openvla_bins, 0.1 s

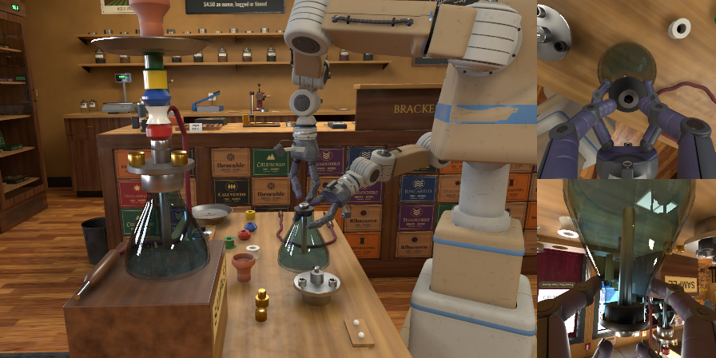R 96 110 1042, -76 56 -33, 51 18 -84, 49, tips 0 -33 146, 0 32 146. L 92 42 1023, 1 97 22, -54 -18 82, 23, tips 0 21 146, 0 -19 146. Base. Camera 462, -1 -97 -22

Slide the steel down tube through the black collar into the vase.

128 128 128 128 128 128 68 128 128 128 128 128 128 129 127 121 128 99 121 83 128 128 128 128 128 128 128 128 128
